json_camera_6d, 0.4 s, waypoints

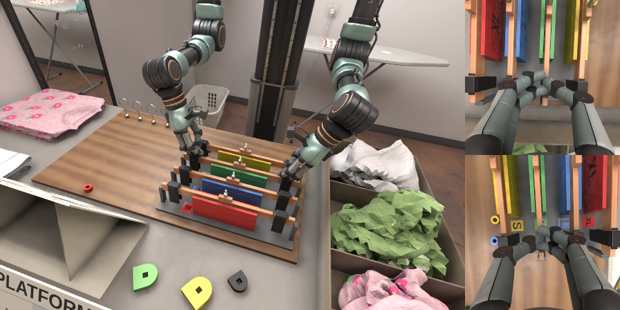R -104 -11 713, 28 80 53, -29 59 -75, 0, tips 0 -6 143, 12 1 144, -12 -4 141. L 145 51 664, -46 60 66, 29 -60 75, 0, tips 0 8 143, 12 -3 146, -12 3 141. Base. Camera 1397, 6 -76 -64
{"right": {"position": [-0.104, -0.011, 0.713], "rotation": [0.914, -0.058, -0.401, -0.292, 0.594, -0.750], "gripper": 0.000, "thumb": [0.000, -0.006, 0.143], "index": [0.012, 0.001, 0.144], "middle": [-0.012, -0.004, 0.141]}, "left": {"position": [0.145, 0.051, 0.664], "rotation": [-0.837, -0.537, -0.104, 0.291, -0.598, 0.747], "gripper": 0.000, "thumb": [0.000, 0.008, 0.143], "index": [0.012, -0.003, 0.146], "middle": [-0.012, 0.003, 0.141]}, "base": [0.000, 0.000, 0.000]}

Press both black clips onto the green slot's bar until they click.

{"right": {"position": [-0.105, -0.007, 0.717], "rotation": [0.914, -0.053, -0.402, -0.293, 0.601, -0.744], "gripper": 0.000, "thumb": [0.000, 0.014, 0.132], "index": [0.012, -0.014, 0.137], "middle": [-0.012, -0.012, 0.137]}, "left": {"position": [0.146, 0.055, 0.668], "rotation": [-0.840, -0.532, -0.106, 0.292, -0.608, 0.739], "gripper": 0.000, "thumb": [0.000, -0.014, 0.132], "index": [0.012, 0.014, 0.137], "middle": [-0.012, 0.012, 0.138]}, "base": [0.000, 0.000, 0.000]}
